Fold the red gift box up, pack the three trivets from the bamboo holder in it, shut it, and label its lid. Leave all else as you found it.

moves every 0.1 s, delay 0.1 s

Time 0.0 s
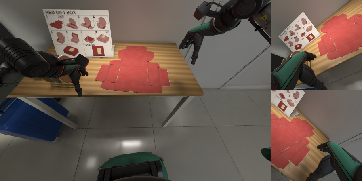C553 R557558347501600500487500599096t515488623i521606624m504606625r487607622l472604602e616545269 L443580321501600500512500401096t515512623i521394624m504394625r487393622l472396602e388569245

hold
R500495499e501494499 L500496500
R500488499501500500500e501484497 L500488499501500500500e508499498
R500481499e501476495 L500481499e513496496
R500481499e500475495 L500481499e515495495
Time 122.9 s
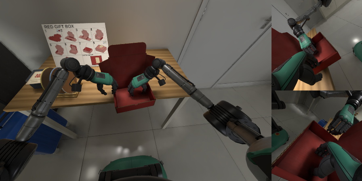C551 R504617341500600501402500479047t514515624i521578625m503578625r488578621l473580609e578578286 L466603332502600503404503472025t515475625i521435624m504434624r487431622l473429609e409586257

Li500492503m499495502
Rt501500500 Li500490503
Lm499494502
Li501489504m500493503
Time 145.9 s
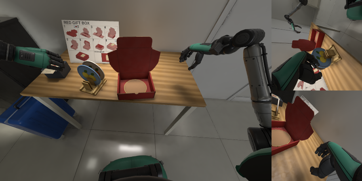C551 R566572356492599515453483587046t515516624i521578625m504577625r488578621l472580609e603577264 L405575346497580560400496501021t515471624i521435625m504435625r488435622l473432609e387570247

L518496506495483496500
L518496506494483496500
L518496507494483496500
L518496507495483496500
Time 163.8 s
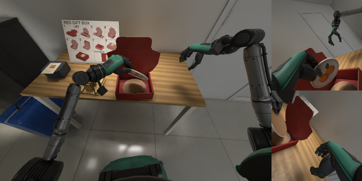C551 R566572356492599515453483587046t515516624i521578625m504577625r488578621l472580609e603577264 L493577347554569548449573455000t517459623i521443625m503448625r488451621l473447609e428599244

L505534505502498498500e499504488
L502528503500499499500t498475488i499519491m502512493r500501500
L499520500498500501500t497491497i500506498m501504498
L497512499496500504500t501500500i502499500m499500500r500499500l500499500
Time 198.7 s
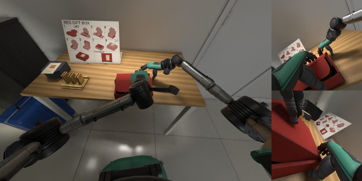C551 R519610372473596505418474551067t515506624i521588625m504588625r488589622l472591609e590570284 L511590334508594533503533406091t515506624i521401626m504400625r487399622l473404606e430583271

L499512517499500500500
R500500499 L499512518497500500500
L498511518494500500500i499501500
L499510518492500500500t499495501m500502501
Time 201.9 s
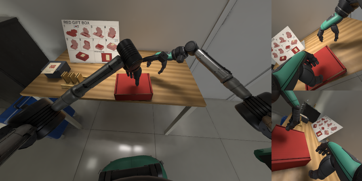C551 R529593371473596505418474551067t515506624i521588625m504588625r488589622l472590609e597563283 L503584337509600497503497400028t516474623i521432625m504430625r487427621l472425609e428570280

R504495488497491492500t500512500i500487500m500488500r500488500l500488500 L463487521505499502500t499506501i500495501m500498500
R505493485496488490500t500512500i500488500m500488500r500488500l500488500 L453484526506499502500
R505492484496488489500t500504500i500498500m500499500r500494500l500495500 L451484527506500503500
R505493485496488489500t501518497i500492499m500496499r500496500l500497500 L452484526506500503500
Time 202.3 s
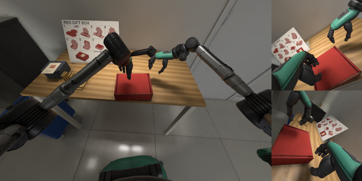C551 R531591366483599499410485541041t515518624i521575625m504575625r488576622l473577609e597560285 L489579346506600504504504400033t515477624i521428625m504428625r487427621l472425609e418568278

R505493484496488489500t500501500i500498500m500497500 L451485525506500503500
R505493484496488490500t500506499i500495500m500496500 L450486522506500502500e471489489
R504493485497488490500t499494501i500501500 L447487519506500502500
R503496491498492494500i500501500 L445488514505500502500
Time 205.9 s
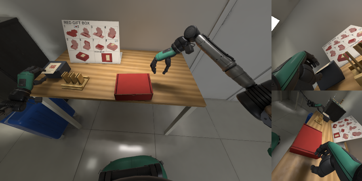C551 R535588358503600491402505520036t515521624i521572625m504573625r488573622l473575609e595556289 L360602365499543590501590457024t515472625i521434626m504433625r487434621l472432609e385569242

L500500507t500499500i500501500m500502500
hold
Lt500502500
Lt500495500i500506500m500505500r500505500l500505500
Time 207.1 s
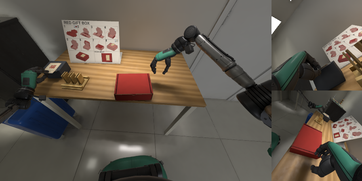C551 R535588358503600491402505520036t515521624i521572625m504573625r488573622l473575609e595556289 L360602368499542591501591458000t515461625i521447626m504446626r487446622l472444609e386569244

Lt501488495i499507497m500502498
L500500500t501484495i499508497r500502499
Lt501485495r501503499
Li500508497m500502499l500501500
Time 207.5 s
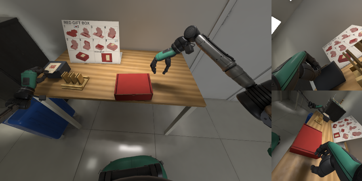C551 R535588358503600491402505520036t515521624i521572625m504573625r488573622l473575609e595556289 L360602368499542591500591458000t515460624i521448626m504447624r487449622l472449609e386569244

Li500509496m500503499r501504498
hold
hold
hold
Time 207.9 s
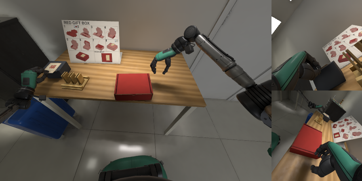C551 R535588358503600491402505520036t515521624i521572625m504573625r488573622l473575609e595556289 L360602368499542591500591458000t515460624i522448625m504447624r487449622l472450609e386569244

hold
L500501499
hold
hold
hold
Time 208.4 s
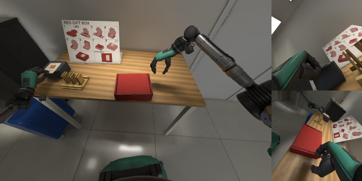C551 R535588358503600491402505520036t515521624i521572625m504573625r488573622l473575609e595556289 L360602368499542591500591458000t515460624i522448625m504447624r487449622l472450609e386569244

L500496500
L501493500
L500491499
L500487498499500500500
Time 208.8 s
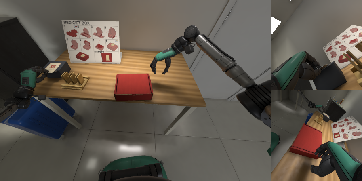C551 R535588358503600491402505520036t515521624i521572625m504573625r488573622l473575609e595556289 L360600368499542591500591458000t515459624i522448625m504447624r488451621l472450609e385569243

L500472494495499500500
L502455489490500499500t502487495i498508497r500501500
L508449486486500499500
L517454487483500500500
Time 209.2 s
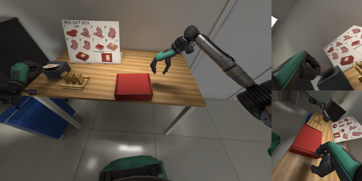C551 R535588358503600491402505520036t515521624i521572625m504573625r488573622l473575609e595556289 L360586364498553585502585447000t515458624i521448625m504447625r488452621l472450609e377559232

L529468489481500500500
L537479491480501500500
L541487491480501499500
L540488492480500499500t502489496i500509497m500504498
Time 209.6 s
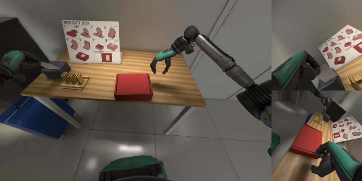C551 R535588358503600491402505520036t515521624i521572625m504573625r488573622l473575609e595556289 L374576359499574568502568426000t515458624i520448626m504447625r488452621l472450609e375555225

L540489492480499500500
L543488493480499500500
L548490495481500500500
L552491498482500499500
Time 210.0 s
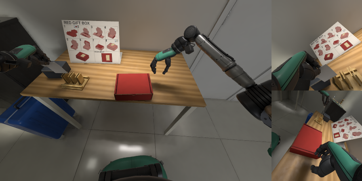C551 R535588358503600491402505520036t515521624i521572625m504573625r488573622l473575609e595556289 L392572356499589545503545411000t515458624i521448626m504447625r488452621l472450609e376557231

L555493501485500499500
L556494503487499500500
L556496506490499500500
L556497508493500500500
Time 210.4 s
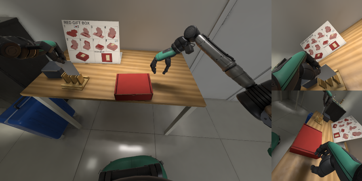C551 R535588358503600491402505520036t515521624i521572625m504573625r488573622l473575609e595556289 L415570357499596527504528404000t515458624i521448626m504447625r488452621l472450609e383562247

L556499509495500500500
L556500510497500500500
L556500509
L556500507e526504528
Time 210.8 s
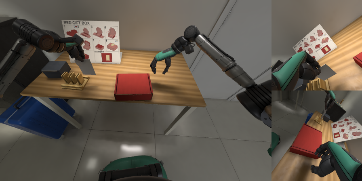C551 R535588358503600491402505520036t515521624i521572625m504573625r488573622l473575609e595556289 L438570360499597523503523403000t515458624i521448626m504447625r488452621l472450609e395566262

L556501504503500500500e525504523
L556502501506500500500
L557502497508500500500
L556503494510501500500t502489496m501505498
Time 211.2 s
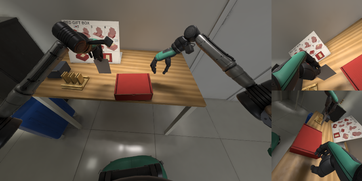C551 R535588358503600491402505520036t515521624i521572625m504573625r488573622l473575609e595556289 L461570361499596529504529404000t515458624i521448626m504447625r488452621l472450609e406568270

L556504491513501500500
L556505488516500500500
L556505485517500500500e525514503
L555506483518500501500e526513502
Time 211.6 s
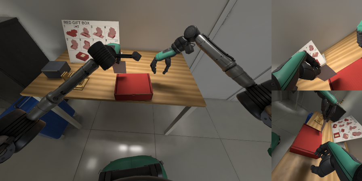C551 R535588358503600491402505520036t515521624i521572625m504573625r488573622l473575609e595556289 L484572357499588548503548412000t515459624i521448626m504447625r488452621l472450609e416575273

L555506483519500501500e529513502
L552506484518500500500e530513501
L533504490511500500500
L512501496
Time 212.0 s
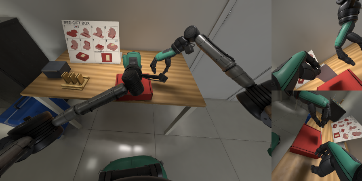C551 R535588358503600491402505520036t515521624i521572625m504573625r488573622l473575609e595556289 L504573352498575567503567425000t515459624i521448626m505447625r488452621l472450609e427579273

L500500500501500500500
hold
hold
L499509496508500501500
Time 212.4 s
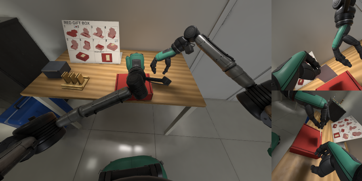C551 R535588358503600491402505520036t515521624i521572625m504573625r488573622l473575609e595556289 L504573352498574567503567426000t515459624i521448626m504447625r488452621l472450609e427579273

L499519492515500501500
L499525489519500501500
L499524490519500500500
R499499500 L500523492514501500500
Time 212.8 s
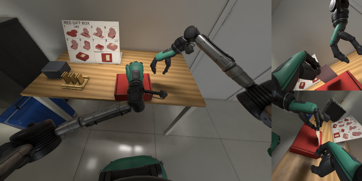C551 R535588358503600491402505520036t515521624i521572625m504573625r488573622l473575609e595556289 L504581349497556583502583444000t515459624i521448626m505448625r488452621l472450609e424584267

R497500499 L500522495508501500500e497505494
R489500498 L500518494502500500500e498503496
R481500496 L500515492499500500500
R477499496 L500512490498500500500
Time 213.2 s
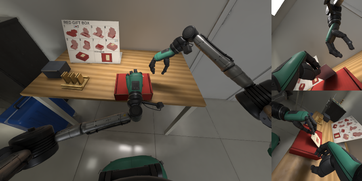C551 R532588358503600491402505520036t515521624i521572625m504573625r488573622l473575609e595556289 L504588346498551586502586449000t515459624i521448626m505448625r488452621l472450609e423586265

R476501495 L500512490497500500500
R474505496 L500512492496500500500t503489496m500505497
R472509497 L500511494495500500500
R470512497 L500510496495500500500
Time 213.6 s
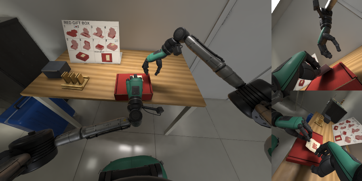C551 R520590356503600491402505520036t515521624i521572625m504573625r488573622l473575609e589558292 L504594343498555583502583445000t516459624i521448626m504448624r488452621l472450609e422588262

R472512497 L500510496495500500500
R478513498 L500509497493500500500
R484513498500500499500 L500507498491500500500
R488513498 L500505499491500500500
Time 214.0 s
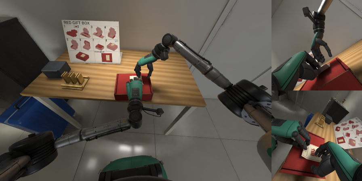C551 R511596355504600491402505520036t515521624i521572625m504573625r488573622l473575609e584561293 L504598341498563578502578437000t516459624i521448626m504448624r488452621l472450609e423589261

R490512498 L500505499491500500500
R493511499 L500504499e501499503
R497510499e500501499 Le500498503
R500509500
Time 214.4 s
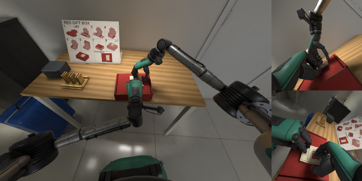C551 R508600354504599491402506520036t515521624i521572625m504573625r488573622l473575609e583562293 L504599341498569573502573431000t516460624i521448626m504449624r487451622l472450609e423588262

R501507500 L500500500499499499500t501491497i499506498m500503499
R500506500 L500500501496499499500t500497499i500502499m500501500r500501500
L500499502493500500500t500501500i500499500m500499500r500499500l500499500
R501505500m500502502 L500498503491500500500i500498500m500498500l500498500
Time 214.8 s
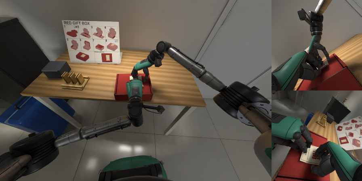C551 R507601355503600491402505520035t515521624i521572625m504571624r488573622l473575609e583562294 L504600341498572569503569428000t516461624i521448626m504448624r487451622l472450609e423588262

L500498502491500500500t500501500i500497500m500497500r500498500l500497500
L500498502491500499500t500502500i500497500m500497500r500497500l500497500
Ri501501501m500503503 L500498502491500499500
Rm500504503 L500498502490500500500t500509500i500491500m500492501r500489500l500492500
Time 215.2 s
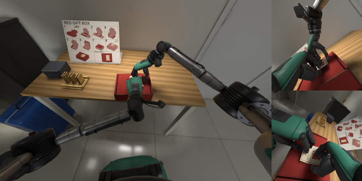C551 R507601355503600492402504520035t515521624i521572625m504571624r488573622l473575609e583562293 L504599342498581559503559419003t516463624i521445626m504445624r487448622l473447609e425588264

L501498500488500500500t499516499i500487500m500487501r500484500l500487500
Ri500501500m499505503 L501498499487500500500t499519499i500487500m500487501r500488500l500486500
L501497497487501499500t498509500i499500500m500499501r500498500l500495500e505495508
Ri499502500m499507503 L501497495488500499500t498511500i500499500m500498501r500497500l500494500
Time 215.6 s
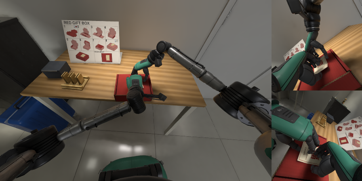C551 R507601355503600492402504520035t515521624i521572626m504570625r488573622l473575609e583562293 L504599341499590544503544410029t516477624i521432626m504433625r487434622l473433609e427587266

L500497495489500500500t499510500i500494500m500494500r500492500l500491500
Ri499500500m499508503 L501499494491500500500t500505501i500490500m500490500r500490500l500489500
Ri500499500 L499499493493500500500t500500501r500493500
Rm499509503 L494497491493500500500m500497500
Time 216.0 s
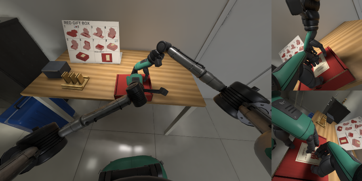C551 R507601355503600492402504520035t515521624i521573626m504570625r488573622l473575609e583562293 L504599338499595532503532405043t515484624i521426626m504425626r487425622l473423609e428586267

L487492490493500500500
L475484487493500500500t500499500
Rm500510503 L465478485493500500500
L459474484493500500500e471492494
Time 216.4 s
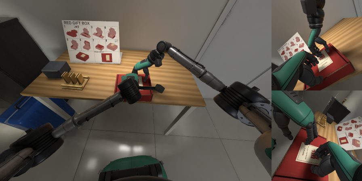C551 R507601355503600492402504520035t515521624i521572626m504571625r488573622l473575609e583562293 L495593332500597523503523403042t515482625i521425626m504425626r487424622l473422609e422585266

L460475486494500500500e472491495
Rm499510503 L473483491
Rm499511504
hold
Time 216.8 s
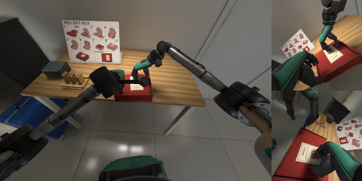C551 R508601355503600492402505520035t515521624i521572626m504571625r488573622l473575609e583562294 L484586327500598519503519402042t515482625i521425626m504425626r487424622l473422609e415583264

Rm499512504
L500500502499500500500
hold
R500499496m499512503 L488498505500502500500t500505500i500495500m500495500r500495500l500495500
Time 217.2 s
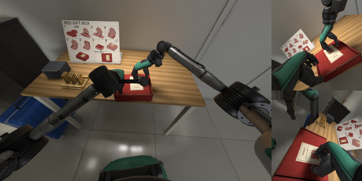C551 R508601355503600492402505520035t515521624i521572626m504571625r488573622l473575609e583562294 L484586328500598518503518402042t515482625i521425626m504425626r487424622l473422609e415583264

R501486488 L467495510501507500500t500510500i500490500m500489500r500489500l500490500
R501481475m500510502 L450492514501511500500t500515500i500485500m500485500r500485500l500487499
R502485462m501497499 L444489514501512500500t500516500i500484500m500484500r500484500l500488497
R502498461m501491498 L444489514501512500500
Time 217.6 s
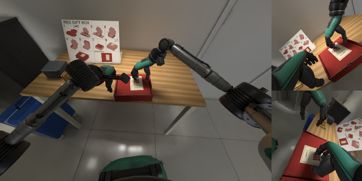C551 R508595345504600491402505521041t515521624i521572626m503582628r488573622l473575609e589562290 L467583332502598519490519402072t515496625i521409626m504409626r487409622l472408608e400578255

R503509475m500491498 L445489515501512500500l500495498
R502515490 L445491516501513499500
R500517498m500498499 L445491517501512499500
R499513499 L456492513501509499500
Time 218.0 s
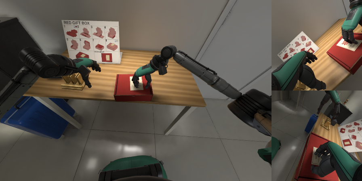C551 R509600339504600491402505520037t515521624i521572626m504574626r488573622l473575609e593564286 L447580338505598519475520405083t515502625i521404626m504404626r487404622l472403606e389572247

R500506499 L478494506501505500500
R501502499500501500500 L495498501
R502502500
R501502500
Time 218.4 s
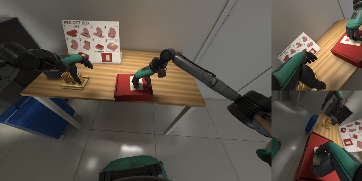C551 R509601339503600491402505521036t515521624i521572626m504573625r488573622l473575609e593565286 L439578341507598520469521407083t515502625i521404626m504404626r487404622l472403606e384567243

L500501500
Rm500500501
R504491500
R510472500e508487502
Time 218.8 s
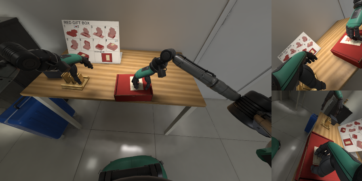C551 R509601338504600491402505521036t515521624i521572626m504573625r488573622l473575609e593564286 L439578341507598520469521407083t515502625i521404626m504404626r487404622l472403606e384567243

R521462502501504502500t500494500i500506500m500506500r500506500l500506500e518482496 Le498497499
R535468504503509503500t500489500i500512500m500511500r500511500l500511500
R546479505505514504500t500484500i500516500m500516500r500515500l501512500
R551485505505515505500t500483500i500517500m500517500r500517500l501512498
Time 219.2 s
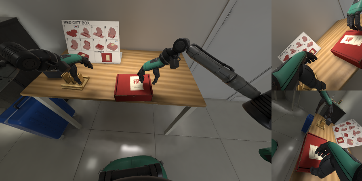C551 R522588340499600495405501532058t515511624i521584626m504584626r488584622l473586609e604558280 L439578341507598520469521407083t515502625i521404626m504404626r487404622l472403606e384567243

R551487506505516505500t500487500i500512500r500513500l500508498
R551487506505516505500l499506498
R551487506506516504500l499504499
R551487506506516504500m500501500l499503499
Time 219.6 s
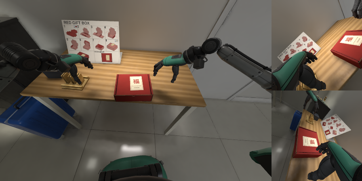C551 R542583343492600504415491552082t514498624i521596626m504595626r488596622l472595607e618549264 L439578341507598520469521407083t515502625i521404626m504404626r487404622l472403606e384567243

R540490504505512503500
R520495502502506502500
hold
hold
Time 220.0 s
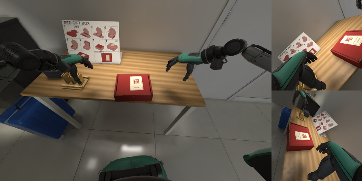C551 R552580344489599509422486561083t514498624i521596626m504596626r488597622l472597606e623542257 L439578341507598520469521407083t515502625i521404626m504404626r487404622l472403606e384567243

R500500500
hold
hold
hold
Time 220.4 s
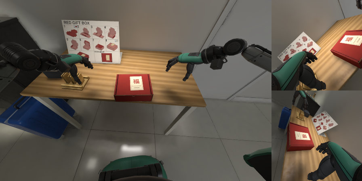C551 R552580344489599509422486561083t514498624i521596626m504596626r488597622l472597606e623542257 L439578341507598520469521407083t515502625i521404626m504404626r487404622l472403606e384567243

hold
hold
hold
hold
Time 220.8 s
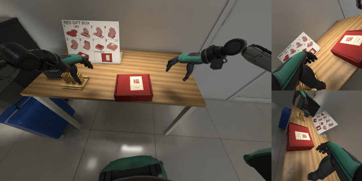C551 R552580344489599509422486561083t514498624i521596626m504596626r488597622l472597606e623542257 L439578341507598520469521407083t515502625i521404626m504404626r487404622l472403606e384567243

hold
hold
hold
hold
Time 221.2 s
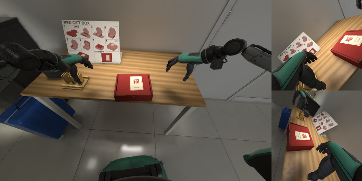C551 R552580344489599509422486561083t514498624i521596626m504596626r488597622l472597606e623542257 L439578341507598520469521407083t515502625i521404626m504404626r487404622l472403606e384567243

done
